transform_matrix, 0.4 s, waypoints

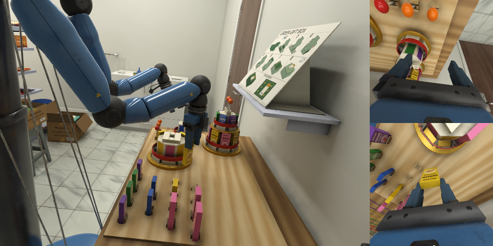R 542 -46 166, 0 0 -100, 70 71 0, 43. L 526 434 166, 39 -9 -91, 24 97 0, 92. Base. Camera 339 -821 523, 20 92 -33, 98 -17 11
right matrix: -0.709 0.705 -0.001 0.542 0.705 0.709 -0.003 -0.046 -0.002 -0.003 -1.000 0.166; gripper: 0.043
left matrix: -0.887 0.241 0.393 0.526 0.222 0.971 -0.094 0.434 -0.404 0.004 -0.915 0.166; gripper: 0.092
base: 0.000 0.000 0.000

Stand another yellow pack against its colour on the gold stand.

right matrix: -0.562 0.827 0.005 0.534 0.827 0.563 -0.002 0.032 -0.004 0.003 -1.000 0.163; gripper: 0.040
left matrix: -0.887 0.241 0.393 0.526 0.222 0.970 -0.094 0.433 -0.404 0.004 -0.915 0.166
